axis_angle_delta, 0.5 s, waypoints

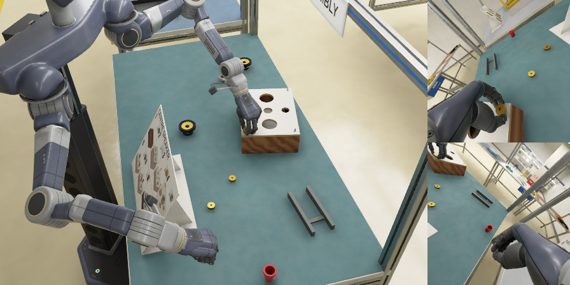R 589 -402 1063, 0 0 -100, 77 64 0, 0, tips 15 43 124, 24 50 125, 6 51 125, -10 41 60, -21 41 55. L 521 229 935, 0 1 -100, -78 62 1, 18, tips 15 -31 125, 24 -64 125, 6 -64 126, -10 -42 56, -22 -42 51. Base. Camera 858 -915 2012, -28 67 -69, 94 34 -5

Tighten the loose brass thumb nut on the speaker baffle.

right position: 0.0 0.1 0.0; thumb: 0.0 0.3 -0.1; index: -0.2 -0.3 -0.1; middle: 0.0 -0.2 -0.1; ring: 0.0 0.0 0.0; little: 0.0 0.0 0.0
left position: 0.0 -0.1 -0.1; rotation: -0.01 0.00 -1.00 34.4; gripper: 0.3; thumb: 0.1 -1.8 -0.5; index: -0.1 0.8 -0.2; middle: 0.0 0.9 -0.3; ring: -0.1 0.1 0.1; little: 0.1 0.1 0.1
base: 0.0 0.0 0.0
